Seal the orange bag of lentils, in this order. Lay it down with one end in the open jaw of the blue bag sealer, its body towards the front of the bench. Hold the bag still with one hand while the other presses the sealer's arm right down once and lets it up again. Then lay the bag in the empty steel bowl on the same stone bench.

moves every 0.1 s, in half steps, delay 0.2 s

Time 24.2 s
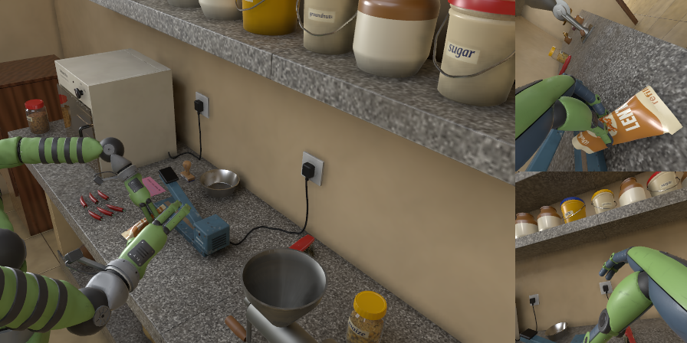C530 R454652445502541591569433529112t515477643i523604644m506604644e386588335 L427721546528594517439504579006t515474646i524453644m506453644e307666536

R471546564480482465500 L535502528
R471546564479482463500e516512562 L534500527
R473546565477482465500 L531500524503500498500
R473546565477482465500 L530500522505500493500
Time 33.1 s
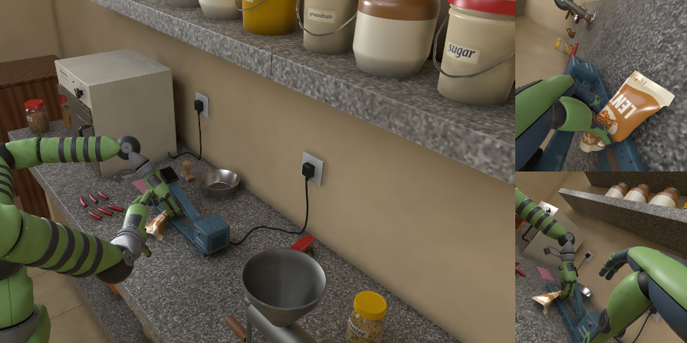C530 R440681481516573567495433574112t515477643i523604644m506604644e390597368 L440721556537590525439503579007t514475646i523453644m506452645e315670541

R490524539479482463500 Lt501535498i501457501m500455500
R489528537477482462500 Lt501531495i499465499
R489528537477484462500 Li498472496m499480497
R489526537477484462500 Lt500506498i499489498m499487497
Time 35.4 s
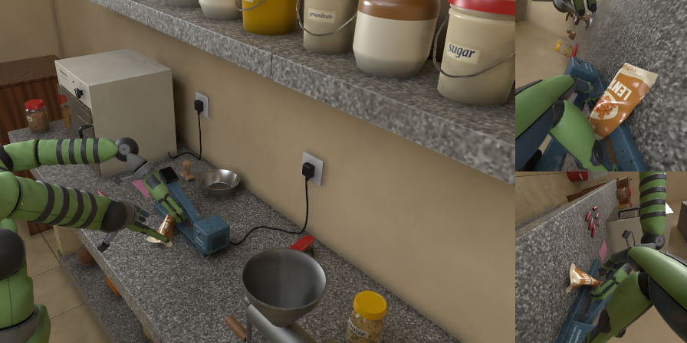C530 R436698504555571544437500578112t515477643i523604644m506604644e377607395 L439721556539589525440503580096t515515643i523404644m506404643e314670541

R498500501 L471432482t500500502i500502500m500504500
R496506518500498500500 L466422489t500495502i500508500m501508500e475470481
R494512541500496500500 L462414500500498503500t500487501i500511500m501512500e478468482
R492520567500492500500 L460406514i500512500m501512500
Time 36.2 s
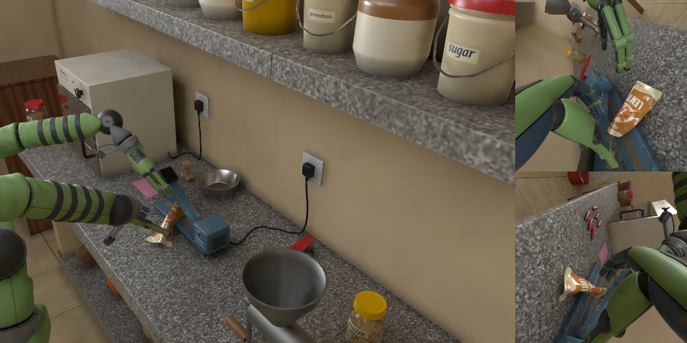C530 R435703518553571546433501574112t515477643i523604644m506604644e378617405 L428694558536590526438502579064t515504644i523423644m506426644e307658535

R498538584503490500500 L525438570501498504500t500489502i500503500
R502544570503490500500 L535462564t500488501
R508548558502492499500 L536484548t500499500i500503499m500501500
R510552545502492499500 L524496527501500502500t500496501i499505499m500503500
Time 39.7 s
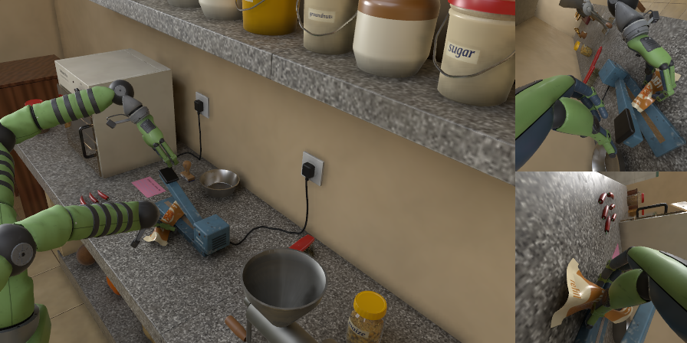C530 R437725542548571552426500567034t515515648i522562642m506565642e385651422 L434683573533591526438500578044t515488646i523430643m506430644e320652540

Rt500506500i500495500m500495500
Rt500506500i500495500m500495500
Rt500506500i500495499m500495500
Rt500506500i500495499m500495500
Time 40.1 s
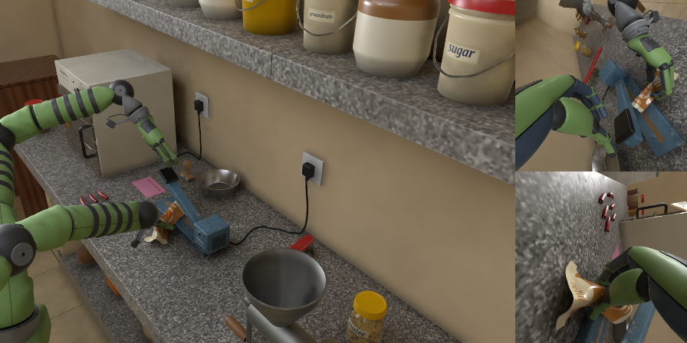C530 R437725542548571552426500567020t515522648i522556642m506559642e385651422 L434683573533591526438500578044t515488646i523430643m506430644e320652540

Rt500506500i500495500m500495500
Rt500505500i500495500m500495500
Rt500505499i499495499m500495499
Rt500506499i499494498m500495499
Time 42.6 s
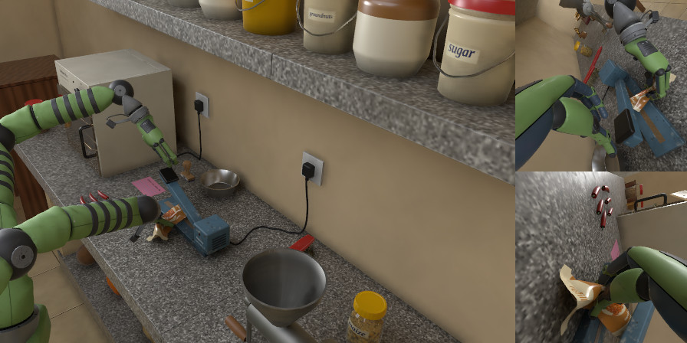C530 R438724545548575546431500573008t515524647i523548643m506547643e383657424 L434683573533591526438500578044t515488646i523430643m506430644e320652540

Ri500498499
hold
hold
hold
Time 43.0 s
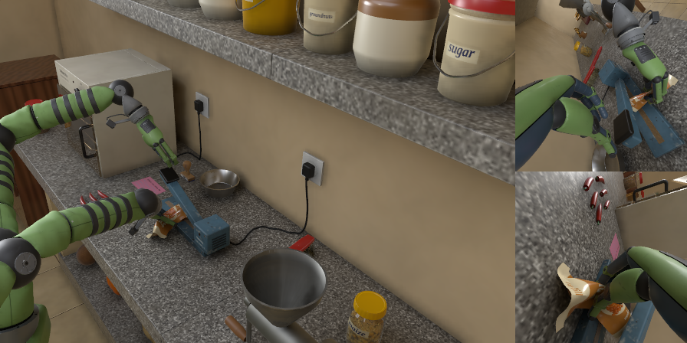C530 R438724546548577542435500576009t516524647i523548643m506547643e383663425 L434683573533591526438500578044t515488646i523430643m506430644e320652540

hold
R502502499
Rt501505500
Rt501504500
Ri500499500
hold
Rt501503500
hold
Rt501502500
Ri499500500
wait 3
Rt501503500i500499500
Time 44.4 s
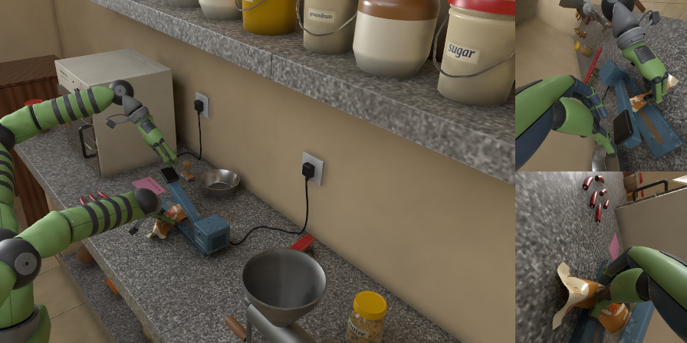C530 R439724547549577542435500576009t514524646i523548643m506547643e383663425 L434683573533591526438500578044t515488646i523430643m506430644e320652540

hold
hold
hold
hold
hold
Rt501502500
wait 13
Rm500500501 L497516505
L492534512500502500500
L488550517e493536508
L487552518e491542507
L485556520
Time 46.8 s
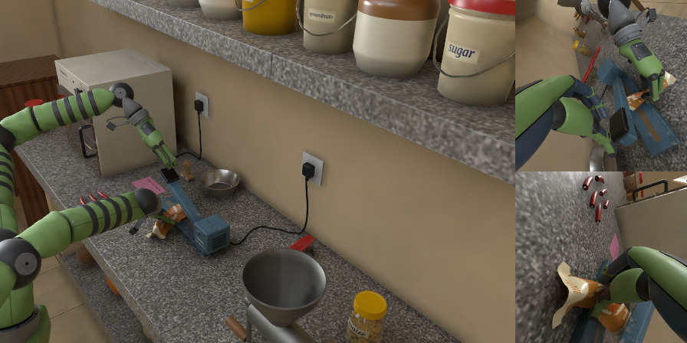C530 R439724547549577542434500576008t515524646i523548644m506547643e383663425 L433687575533591526438500579044t515488646i523430643m506430644e320655540

L482560519
Rt500501500 L482566519
Ri501500500 L484570518
L487568516
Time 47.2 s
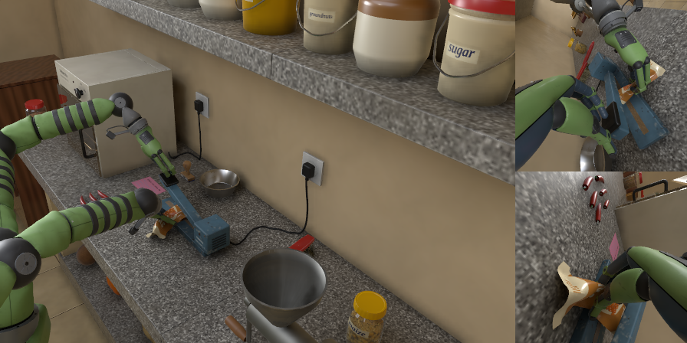C530 R439724547549577542435500576008t515524646i523547644m506547644e383663425 L430698579533591526438501579044t515488646i523430643m506430644e318661541

L490562513
L492550509i500501501
Ri499500500 L494540505
L494538505i500502501
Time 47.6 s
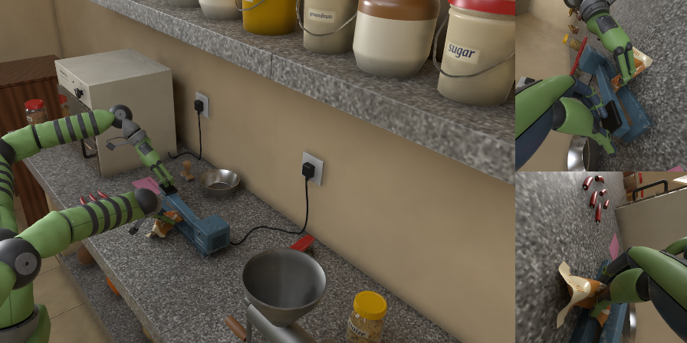C530 R438724547549577542435500576009t514523646i524548644m506547644e383663425 L428708581534591525438501579044t515488646i523429643m506430644e316667541

L495542507
hold
Rt501502500 L498534507
hold
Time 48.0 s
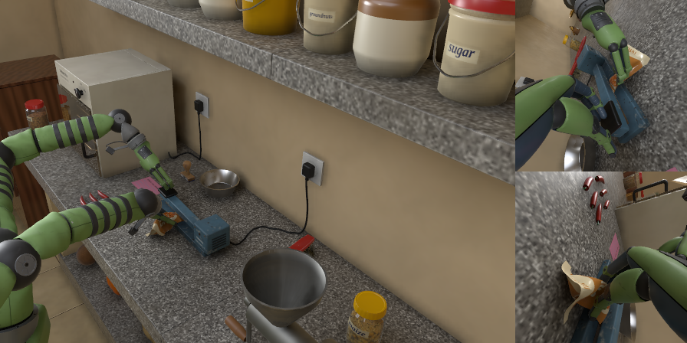C530 R438724547549577542435500576010t514523646i523548644m507548644e384664425 L428710581536590524439503579044t515488646i521430642m506430644e316669541

L498530507
Li503501503
hold
Li503501504
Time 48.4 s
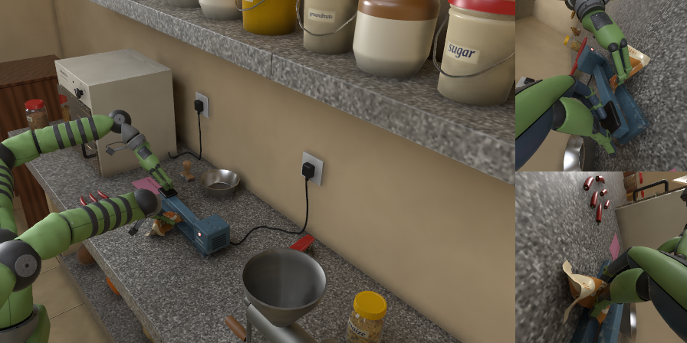C530 R438724547549577542435500576009t514524646i523548644m507548644e384664425 L428710581536590523439504579044t515488646i521430642m506430644e316670541

Li504501504
hold
Li504501503
Li504500502
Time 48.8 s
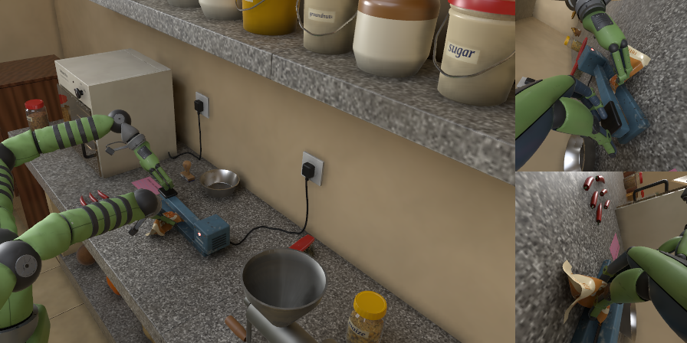C530 R438724547549577542435500576009t515524646i523548644m507548644e384664425 L428710581536590523439504579043t515488646i522430644m506430644e316670542

Li504500502
Li504500502
Li504500502
hold
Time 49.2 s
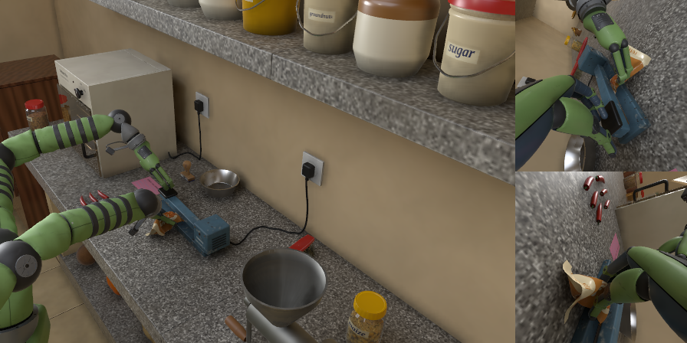C530 R438724547549577542435500576009t515524646i523548644m507548644e384664425 L428710581536590523439505579043t515488646i523430644m506430644e316670542

Li504500502
hold
Rt500501500
hold
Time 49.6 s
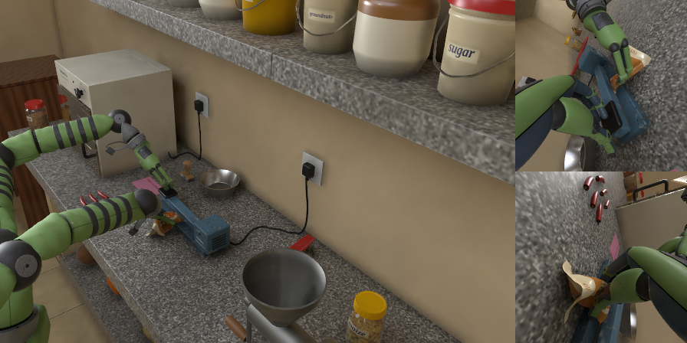C530 R438724547549577542435500576009t515524646i523548644m507548644e384664425 L428710581536590523438505579043t515488646i523430644m506430644e316670542

hold
Li504499503
hold
hold
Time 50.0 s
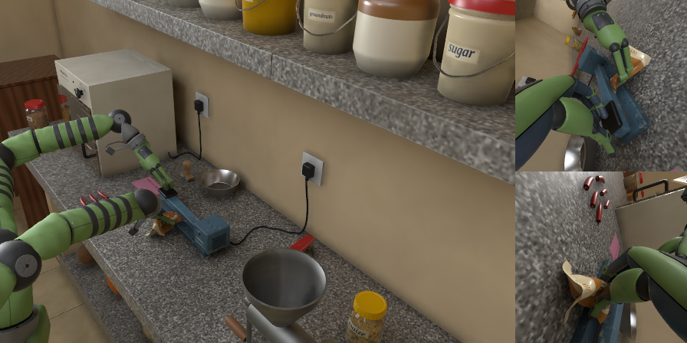C530 R438724547549577542435500576009t515524646i523548644m507548644e384664425 L428710581536590523438505579043t515488646i523430644m506430644e316670542

Li504499502
hold
hold
hold
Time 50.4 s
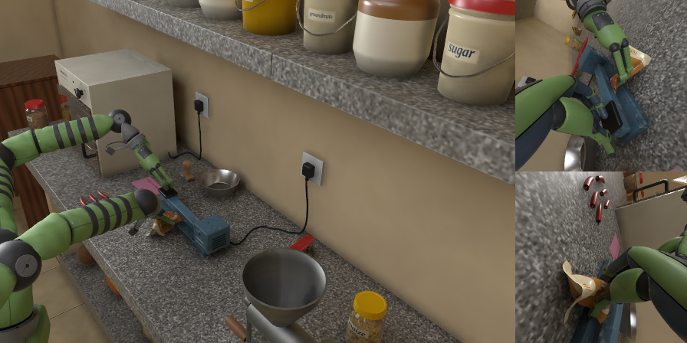C530 R438724547549577542435500576009t515524646i523548644m507548644e384664425 L428710581536590523438505579043t515488646i523430644m506430644e316670542

hold
hold
hold
hold
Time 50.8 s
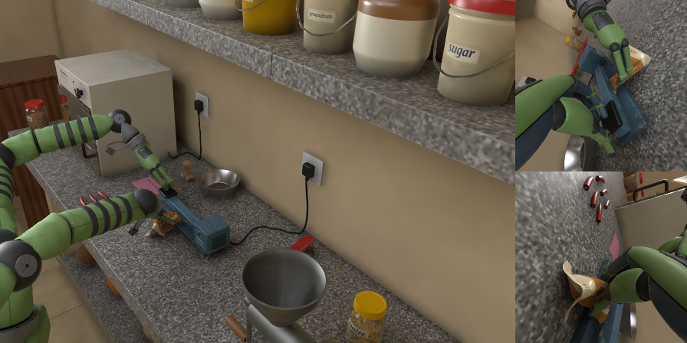C530 R438724547549577542435500576009t515524646i523548644m507548644e384664425 L428710581536590523438505579044t515488646i523430643m506430644e316670542

hold
hold
hold
hold
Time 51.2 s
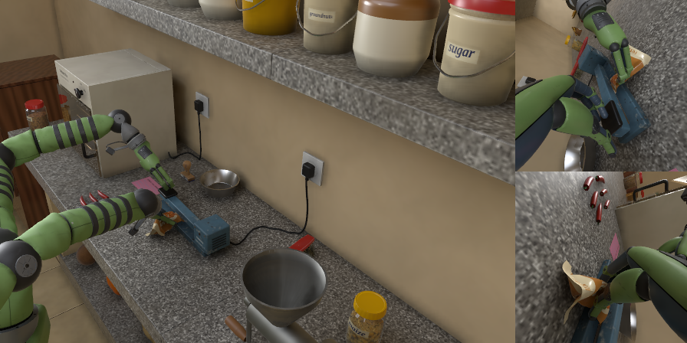C530 R438724547549577542434500576009t515524646i523548644m506548644e384664425 L428710581536590523438505579044t515488646i523430643m506430644e316670542

hold
Li503499503
hold
hold
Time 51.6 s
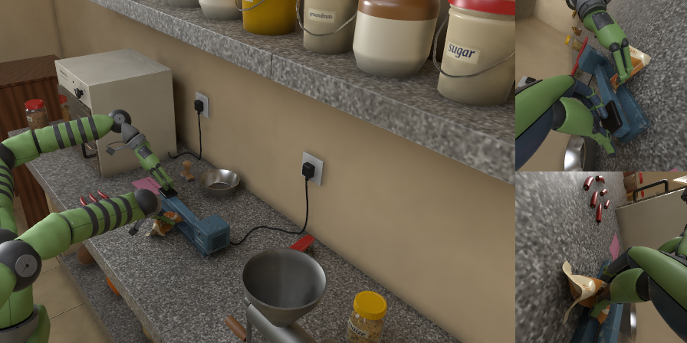C530 R438724547549577542435500576009t515524646i523548644m506548644e384664425 L428710581536590523438505579044t515488646i523430643m506430644e316670542

hold
hold
hold
L497530505
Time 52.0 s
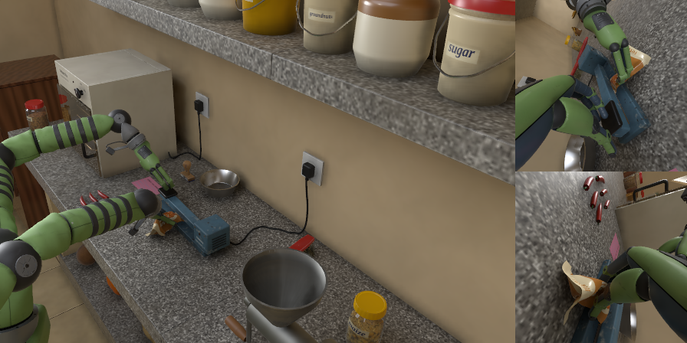C530 R438724547549577542434500576009t515524646i523548644m506547644e384664425 L428710581536590523438505579043t515488646i523430644m506430644e316670542

L498518504
L498502501
L502484499
L503470495
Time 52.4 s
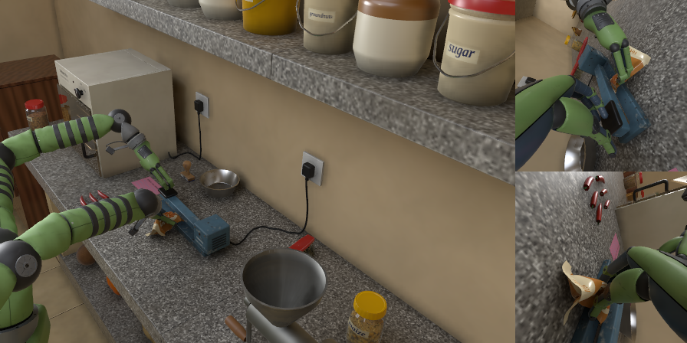C530 R438724547549577542434500576009t515523646i523548644m506547644e384664425 L428709581536590523438504579044t515488646i523429645m506430644e316669542

Rt500502500 L507454489
Rt500503500 L510438484i501500500e509466498
L514428479
L516428475i501500499
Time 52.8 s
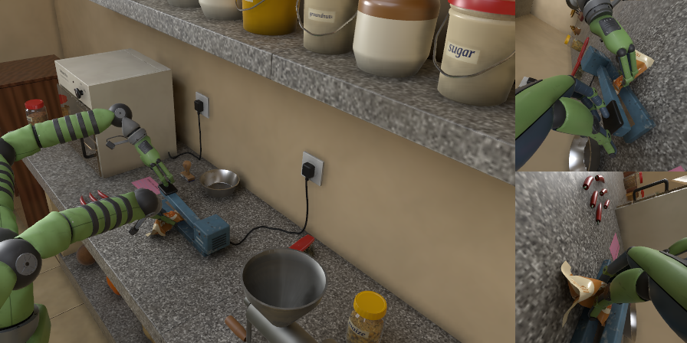C530 R439724547549577542435500576009t515524647i523548644m506547644e383663425 L429702580534591525438501578044t515488646i526429646m506430644e317664541

Rt500502500 L519426472i500500499
L520426471i500500499
L519432475i499500499
Rt500501500 L514444479
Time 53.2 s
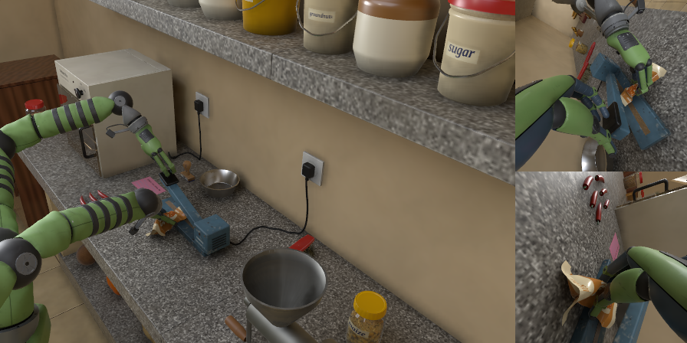C530 R439724547549577542435500576009t515524646i523548644m506547644e383663425 L432690576533591526438501579044t515488646i526429645m506430644e319657541

L509464485i498500499
hold
hold
hold
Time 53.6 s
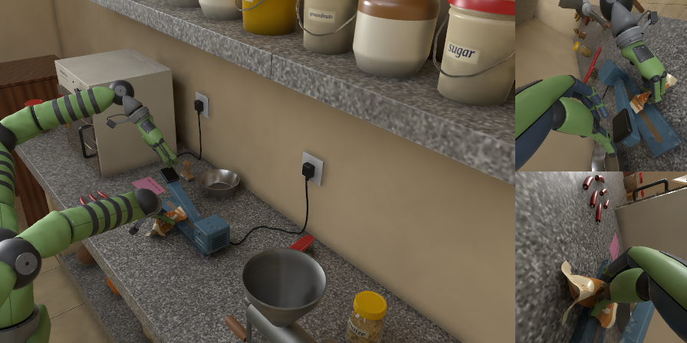C530 R439724547549577542435500576009t515524646i523548644m506548644e383663425 L434683574533591526438500579044t515488646i524430644m506430644e321652540

hold
hold
hold
hold
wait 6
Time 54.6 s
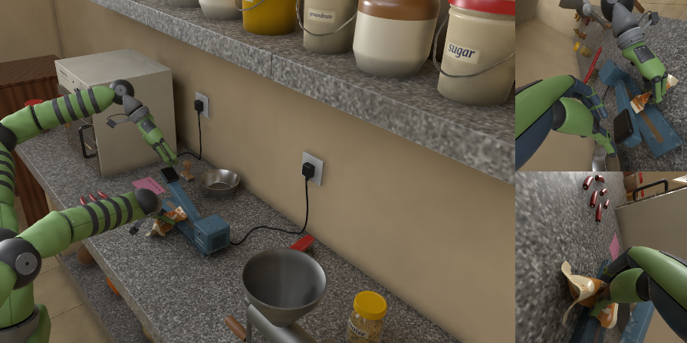C530 R439724547549577542435500576009t515524646i523548644m506548644e383663425 L434683574533591526438500579044t515488646i523430643m506430644e321652540

hold
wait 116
R497500492
R493498491 Lt500504499i500497500m500497500
Rt500495500i501507501m500508501 Lt500509499i500491500m500491500
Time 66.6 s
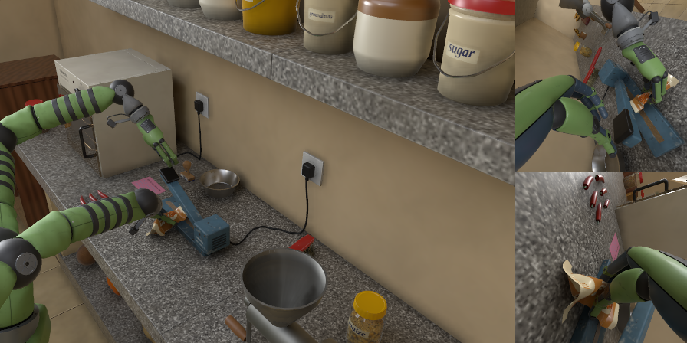C530 R439724547549577542435500576009t515524646i523548644m506548644e383663425 L434683574533591526438500579044t515488646i523430643m506430644e321652540

Rt500484500i501520501m500523501 Lt500514498i500487500m500486500
R496496495t500478499i500524500m500528500 Lt500517497i500484500m500484500
Rt500482498i499524499m499519499 Lt500516497i500485500m500485500
Rm500514498
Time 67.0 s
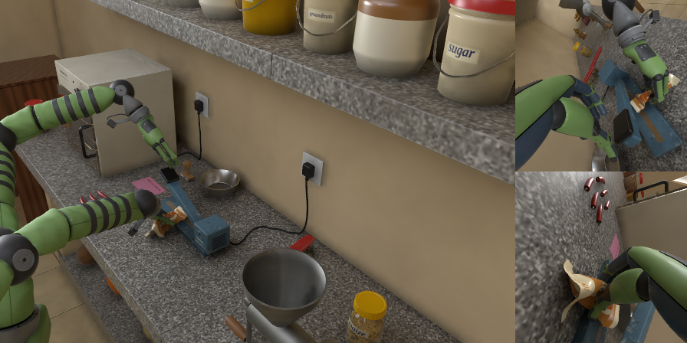C530 R438724546549577542435500576033t515514647i524562645m507563645e382660425 L434683574533591526438500579066t515499645i523418644m506418644e321652540

Rm500507499
hold
R498494497
R492476493
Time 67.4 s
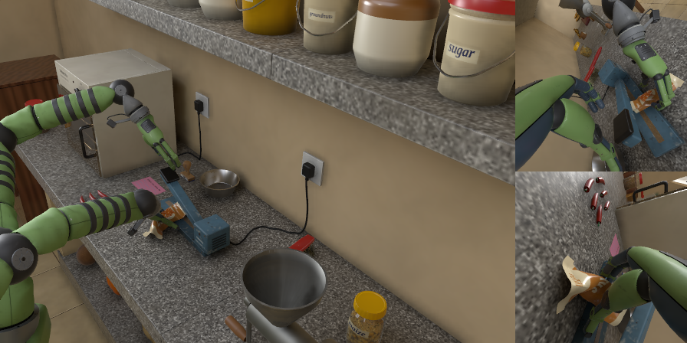C530 R438724546549577542434500576065t515501645i523581644m506581643e382660425 L434683574533591526438500579091t515512642i523406644m506406644e321652540

R488450484 L498498494
R483426472 L488498482
R484412457 L474500464498498501500
R494418428 L460506443497498502500
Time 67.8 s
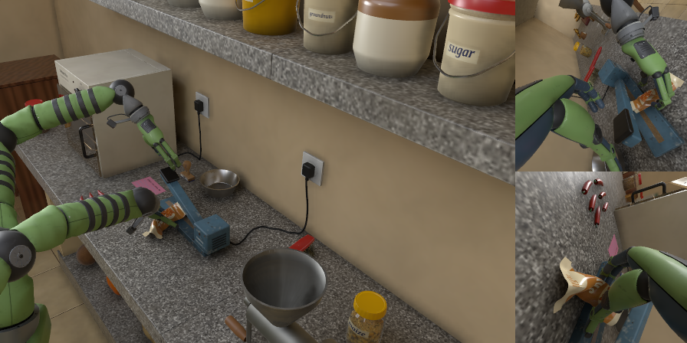C530 R437720545549577542434500576065t515501645i523581644m506581643e380652424 L434683574533591526438500579092t515513642i523406644m506406644e320652540

R503430401 L453514425495498504500
R513446378 L461530416494498502500e442516475
R516456369 L478548415494498502500
R520460367 L503566423492498503500
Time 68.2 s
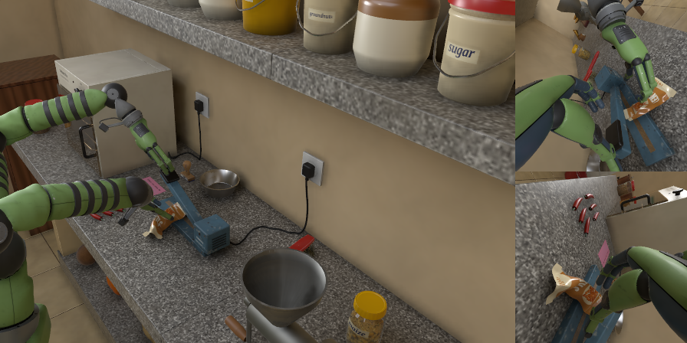C530 R436707535549576542434500576065t515501645i523581644m506582643e376636419 L429684566532591525437501578092t515513642i523406644m506406644e314651536

R522462367 L521578433492498503500
R524462366 L535584441492498503500
R524462366 L539588446494498502500
R522462367 L538584457
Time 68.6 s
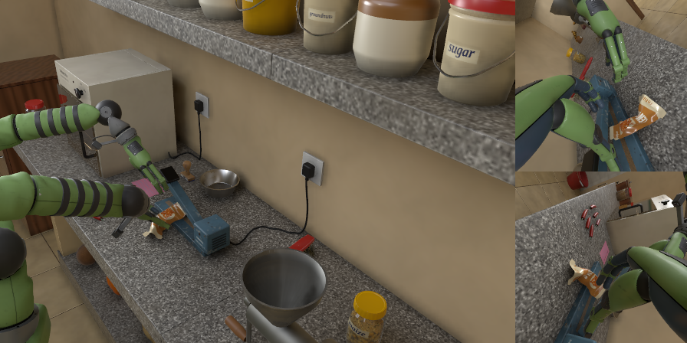C530 R440699510549576543434500576065t515501645i523581644m506582643e378612400 L428696551530593522436503577092t515513642i523406644m506406644e309655535

R523462372 L531580468
R518468391 L522574483498500501500
R515476416 L517570492e516538518
R509486450 L510560500e511536514
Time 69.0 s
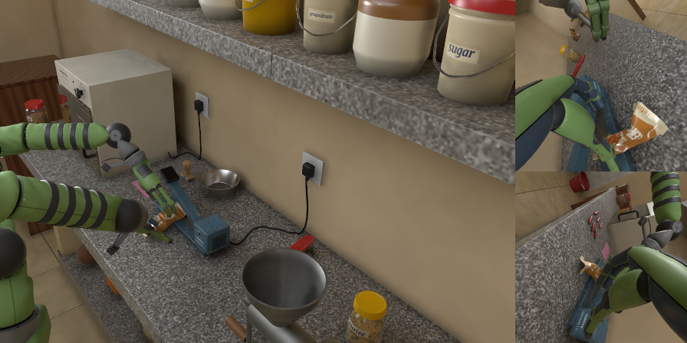C530 R444693488549576543434500575065t515501645i523581644m506582643e379600386 L434711544528594520435503576092t515513642i523406644m506406644e312657538

L508548501
L504538502
L502532499
L502520499
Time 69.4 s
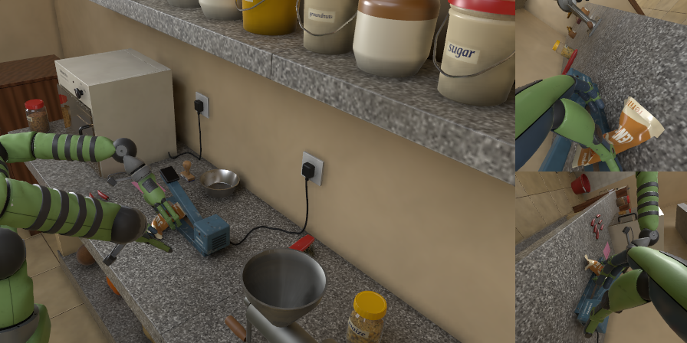C530 R445691480549576542434500575065t515501645i523581644m506582643e379598382 L437722544528594519435504576092t515513642i523406644m506406644e314662540

hold
L499500498
hold
hold
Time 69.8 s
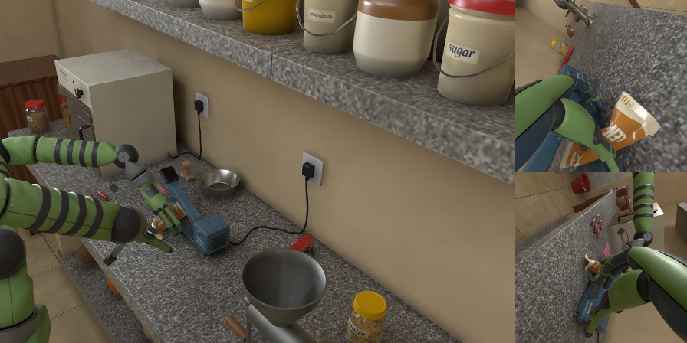C530 R445691480549577542435500576065t515501645i523581644m506582643e379598382 L437725544528594519435504576092t515513642i523406644m506406644e315664540

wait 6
L495498507t500493501i500506500m500506500
L492498512t500488502i500512500m500511500
L492498512t500488502i500513500m500512500
Lt500488502i500512500m500512500
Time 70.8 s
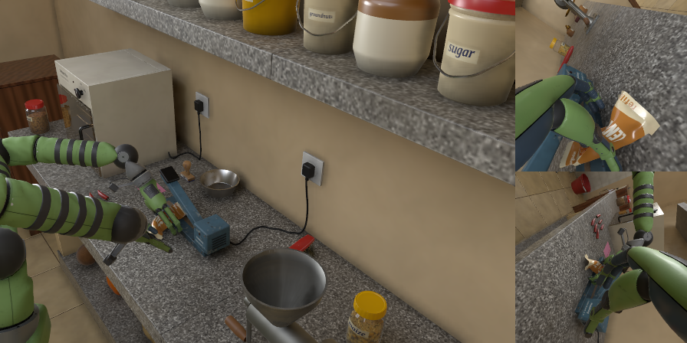C530 R445691480549577542435500576065t515501645i523581644m506582643e378598382 L436725545528594519435504576079t515506644i523412644m506412644e314664540

L497498500t500488501i500512500m500512500
Lt499488501i500512500m500512500
Lt499488501i500512500m500512500
Lt500488500i500512500m500512500
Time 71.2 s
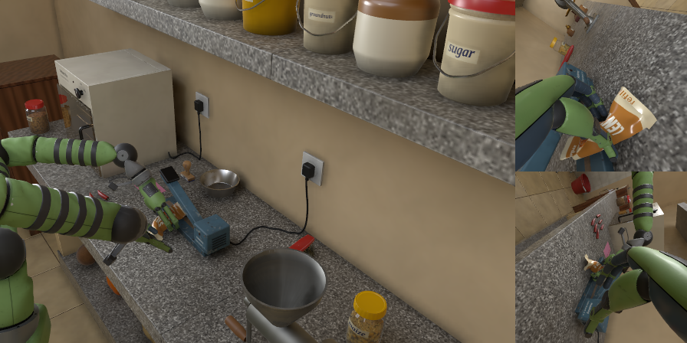C530 R445691480549577542435500576065t515501645i523581644m506582643e379598382 L436725546528594519435504576046t515489646i523429644m506428644e314664540

Lt500488500i500512500m500512500
Lt500488500i500512500m500512500
Lt500497500i499502499m500502499
Lt501491500i499505498m500503498
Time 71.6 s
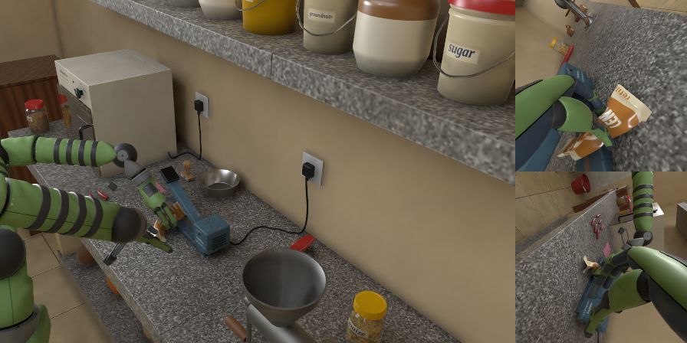C530 R445691480549577542435500576065t515501645i523581644m506582643e378598382 L436725546528594519435504576016t515475647i524444644m506443644e314664540

Lt501485500i498509497m500504498
Lt501484499i499510497
hold
Lt501486499m500505498
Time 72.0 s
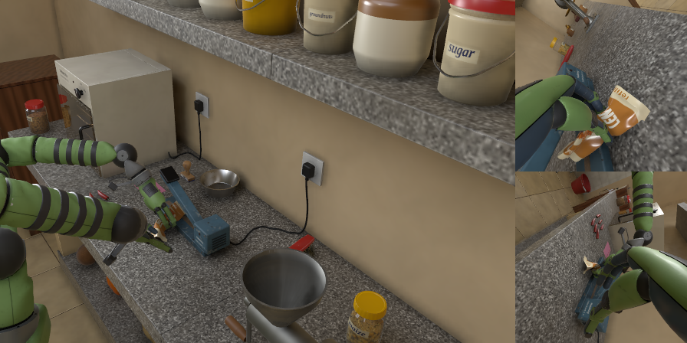C530 R445691480549577542435500576065t515501645i523581644m506582643e378598382 L436725546528594519435504576010t515471647i523446643m506445643e314664540

Lt501486499i498509497
Lm500506498
Lt501486499i498509497
hold
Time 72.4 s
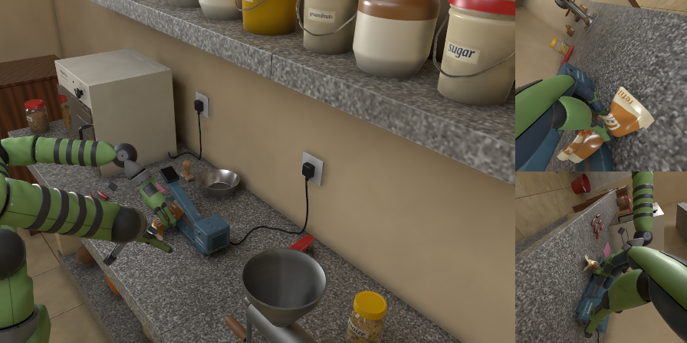C530 R445691480549577542435500576065t515501645i523581644m506582643e379598382 L436725546528594519435504576008t514469646i523447643m506445644e314664540

Lt502485499m499507497
hold
hold
Lt503486499
Lm500507497
hold
hold
Lt502487499
hold
Lm500506498
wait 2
Lt502488500i499507498
hold
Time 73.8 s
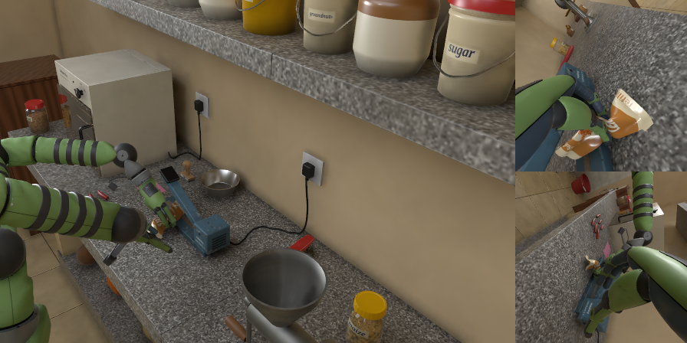C530 R445691480549577542435500576065t515501645i523581644m506582643e378598382 L436725546528594519435504576008t513470646i523449644m506445645e314664540

hold
hold
hold
Lt503487499
hold
hold
hold
Lt502488499
Lt502489500i499506498
hold
Lt502490500i499505498
hold
hold
Lt502488500i499505498
Li499506498
Lt502487499
Lt502486499i498507497m500506497
hold
Li498506497
Lt503487499
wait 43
L484496487
L470490475
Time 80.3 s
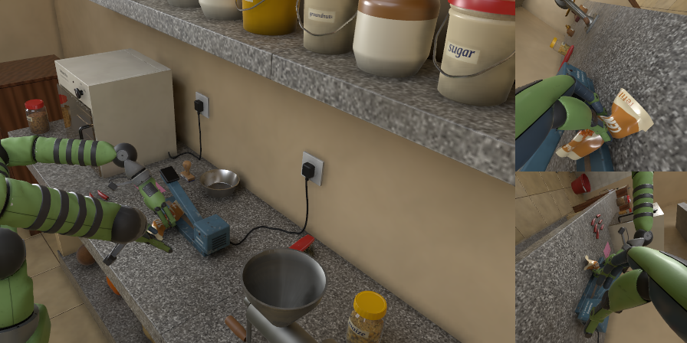C530 R445691480549577542435500576065t515501645i523581644m506582643e378598382 L436725546528594519435504576008t515470646i522449643m507446644e314664540

L454476465
L451458465
L457432468
L466410476
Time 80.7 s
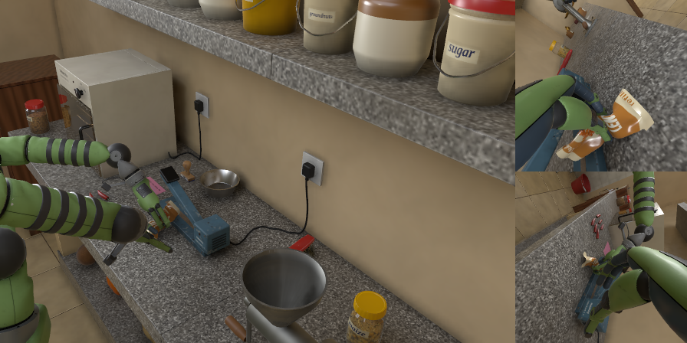C530 R445691480549577542434500576065t515501645i523581644m506582643e379598382 L429722542528594519435503576007t515470646i522449643m507446644e307662536

L477390487500494500500t500489500e476458473
L489378496500490500500i499506498m499505498e487450477
L499372506500486500500
L511372514500486500500t501487499i499507497m499506498
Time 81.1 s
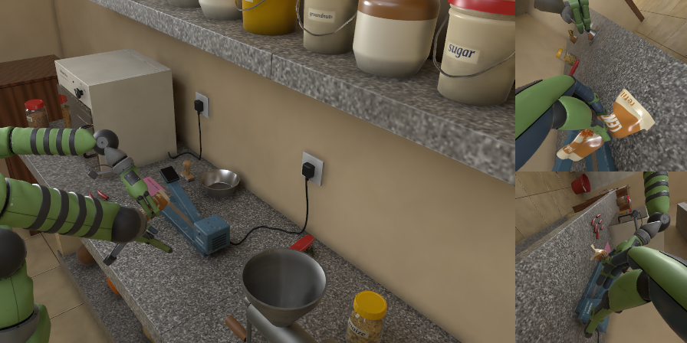C530 R445691480549577542435500576065t515501645i523581644m506582643e378598382 L425705539528594520433503574007t515470646i522449643m506446644e302654531

L529380530500484500500t501486499i499508497
L546394548500484500500
L565416566500484500500
L578438576500484500500t501487499i499507497
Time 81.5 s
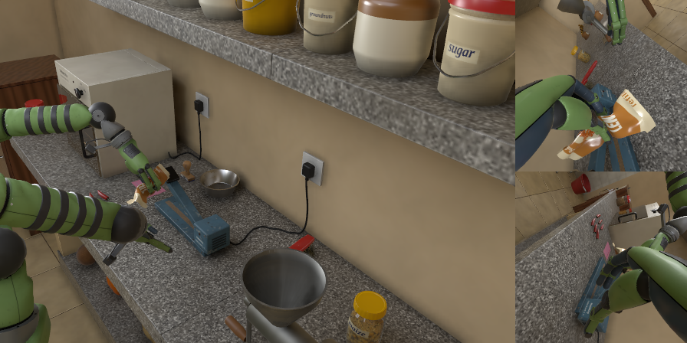C530 R445691480549577542435500576065t515501645i523581644m506582643e379598382 L429685544525594523427503568007t515470646i523449644m506446644e307643529

L586462585502484499500e593476533
L587476590502484499500t501488499
L586490595502486499500i499506497
L584498599502486499500t501489500i499506498m500505498
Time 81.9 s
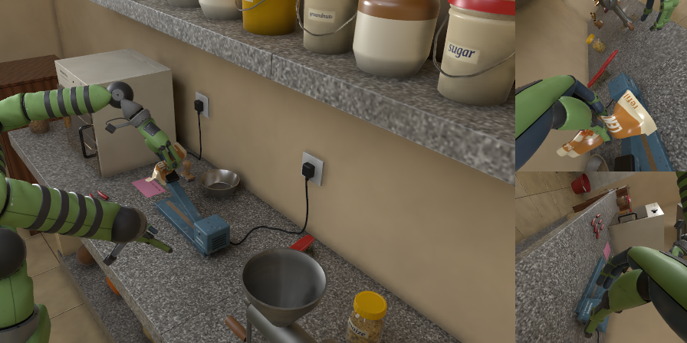C530 R445691480549577542435500576065t515501645i523581644m506582643e378598382 L442676558523594524421504561007t515470646i523449644m506446644e322637534

L582508601502486499500t501490500i499505498
L578514601502484499500
L574522602502484499500
L572526604504484499500
